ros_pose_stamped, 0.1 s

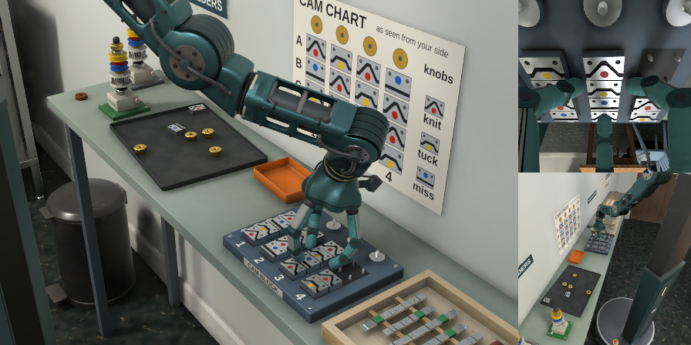R 480 -51 43, -22 -17 -96, 16 -98 13, 51, tips 0 -35 152, 31 18 153, -27 15 151. Base. Camera 462 -976 729, -7 86 -50, 100 7 -1
pose: {position: {x: 0.4802, y: -0.0511, z: 0.0433}, orientation: {x: 0.988, y: 0.073, z: -0.116, w: 0.076}}
gripper: {position: 0.0507}
thumb: {thumb_x: 0.0000, thumb_y: -0.0347, thumb_z: 0.1523}
index: {index_x: 0.0306, index_y: 0.0177, index_z: 0.1526}
middle: {middle_x: -0.0268, middle_y: 0.0155, middle_z: 0.1515}
base: {forward: 0.0000, left: 0.0000, turn_left: 0.000}

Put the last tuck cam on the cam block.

pose: {position: {x: 0.4802, y: -0.0505, z: 0.0438}, orientation: {x: 0.988, y: 0.073, z: -0.116, w: 0.076}}
gripper: {position: 0.0532}
thumb: {thumb_x: 0.0000, thumb_y: -0.0340, thumb_z: 0.1524}
index: {index_x: 0.0294, index_y: 0.0169, index_z: 0.1525}
middle: {middle_x: -0.0299, middle_y: 0.0171, middle_z: 0.1521}
base: {forward: 0.0002, left: 0.0000, turn_left: 0.001}
